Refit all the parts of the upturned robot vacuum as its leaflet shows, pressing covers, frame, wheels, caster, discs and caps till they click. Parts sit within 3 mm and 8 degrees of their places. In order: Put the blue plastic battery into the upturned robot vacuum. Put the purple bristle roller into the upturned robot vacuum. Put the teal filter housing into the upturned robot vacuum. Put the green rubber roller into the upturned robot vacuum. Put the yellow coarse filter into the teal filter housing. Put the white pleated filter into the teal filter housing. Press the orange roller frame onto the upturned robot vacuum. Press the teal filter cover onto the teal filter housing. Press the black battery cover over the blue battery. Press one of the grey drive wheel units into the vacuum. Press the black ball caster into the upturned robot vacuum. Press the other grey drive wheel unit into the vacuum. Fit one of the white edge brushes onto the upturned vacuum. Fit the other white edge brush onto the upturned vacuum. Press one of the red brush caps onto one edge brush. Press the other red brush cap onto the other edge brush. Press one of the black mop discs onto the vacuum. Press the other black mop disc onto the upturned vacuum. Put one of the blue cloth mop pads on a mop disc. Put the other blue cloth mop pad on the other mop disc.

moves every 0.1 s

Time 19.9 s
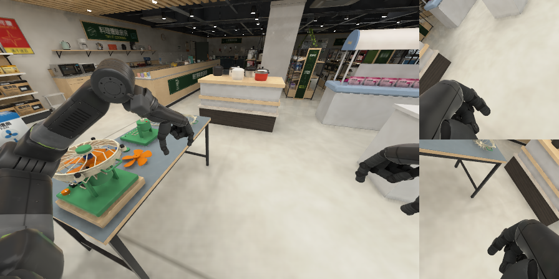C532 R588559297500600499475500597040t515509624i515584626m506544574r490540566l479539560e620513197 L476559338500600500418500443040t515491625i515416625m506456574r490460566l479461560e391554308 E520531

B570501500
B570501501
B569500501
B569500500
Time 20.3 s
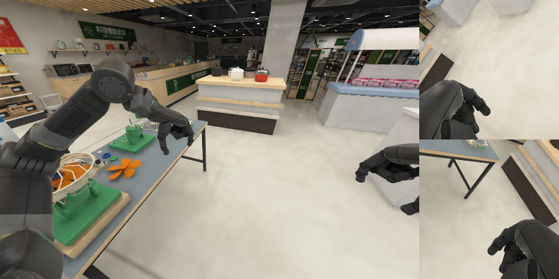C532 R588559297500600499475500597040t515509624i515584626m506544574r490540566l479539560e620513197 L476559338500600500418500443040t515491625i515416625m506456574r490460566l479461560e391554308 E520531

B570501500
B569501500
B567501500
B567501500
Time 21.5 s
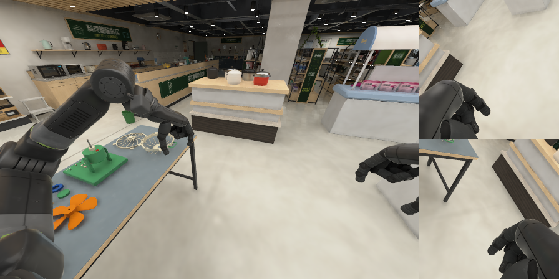C532 R588559297500600499475500597040t515509624i515584626m506544574r490540566l479539560e621513198 L476559338500600500418500443040t515491625i515416625m506456574r490460566l479461560e391554309 E520531

B544500500
B540500501
B537501500
B533501500
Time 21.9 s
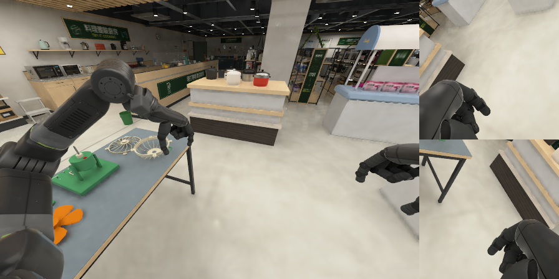C532 R588559296500600499475500597040t515509624i515584626m506544574r490540566l479539560e621513198 L476559338500600500418499443040t515491625i515416625m506456574r490460566l479461560e391554309 E520531

B529500500
B525500500
B521500500
B516500500
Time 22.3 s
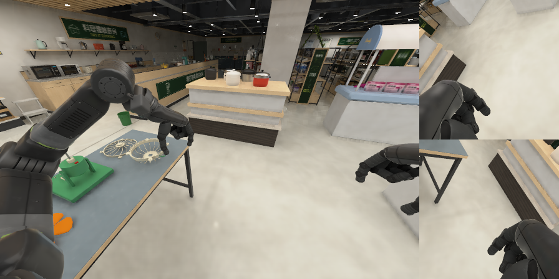C532 R588559296500600499475501597040t515509624i515584626m506544574r490540566l479539560e621513199 L476559338500600500418499443040t515491625i515416625m506456574r490460566l479461560e392554310 E520531

B512500500
B508500500
hold
hold
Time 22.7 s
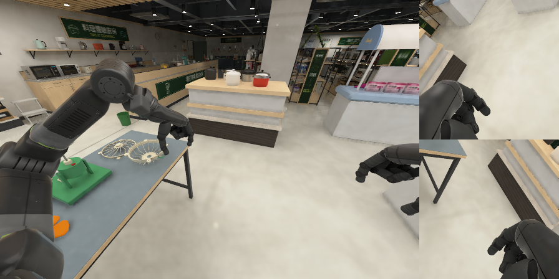C532 R588559296500600499475501597040t515509624i515584626m506544574r490540566l479539560e622513200 L476559338500600500418500443040t515491625i515416625m506456574r490460566l479461560e392554311 E520531

hold
B501500500
B505500500
B511500500
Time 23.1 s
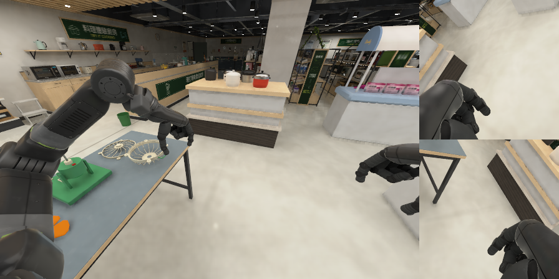C532 R588559297500600500475500597040t515509624i515584626m506544574r490540566l479539560e622513201 L476559338500600500418500443040t515491625i515416625m506456574r490460566l479461560e392554312 E520531

B517500499
B524499499
B529499499
B534499500
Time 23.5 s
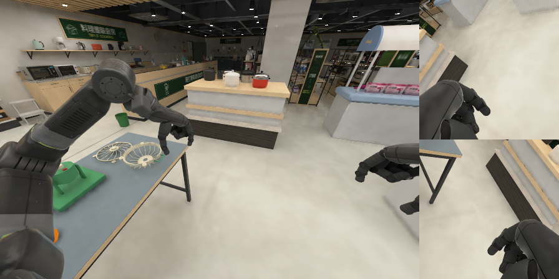C532 R588559297500600500475500597040t515509624i515584626m506544574r490540566l479539560e621513199 L476559339500600500418500443040t515491625i515416625m506456574r490460566l479461560e392554310 E520531

B539499499
B545499499
B549499499
B552499499
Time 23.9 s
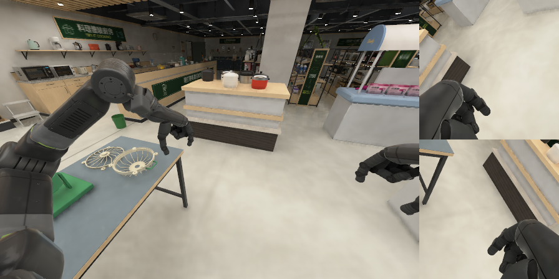C532 R588559297500600500475500597040t515509624i515584626m506544574r490540566l479539560e621513198 L476559338500600500418500443040t515491625i515416625m506456574r490460566l479461560e391554309 E520531

B557498498
B560498498
B562499499
B565499499
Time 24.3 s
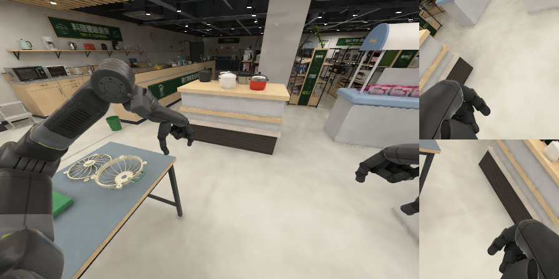C532 R588559297500600500475500597040t515509624i515584626m506544574r490540566l479539560e620513198 L476559338500600500418500443040t515491625i515416625m506456574r490460566l479461560e391554309 E520531

B566498498
B566498498
B568499498
B568499498
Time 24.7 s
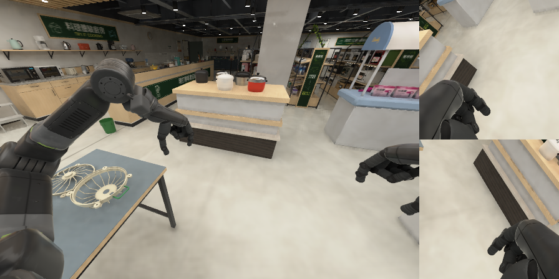C532 R588559297500600500475500597040t515509624i515584626m506544574r490540566l479539560e620513197 L476559338500600500418500443040t515491625i515416625m506456574r490460566l479461560e391554308 E520531

B568498498
B565498499
B564498499
B561498498
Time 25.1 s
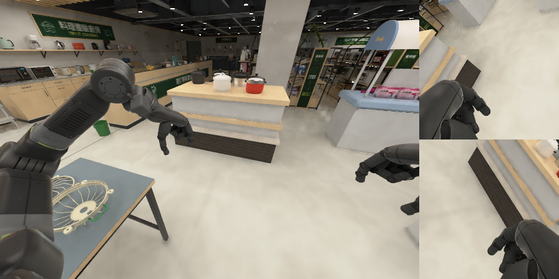C532 R588559297500600499475501597040t515509624i515584626m506544574r490540566l479539560e620513197 L476559338500600500418500443040t515491625i515416625m506456574r490460566l479461560e391554308 E520531

B559499498
B555499499
B552499499
B547499499
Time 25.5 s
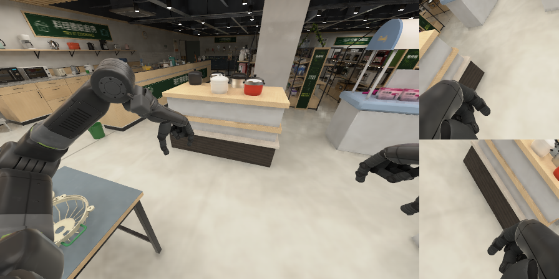C532 R588559297500600499475501597040t515509624i515584626m506544574r490540566l479539560e621513198 L476559338500600500418499443040t515491625i515416625m506456574r490460566l479461560e391554308 E520531

B543499499
B538499499
B533499499
B527499499
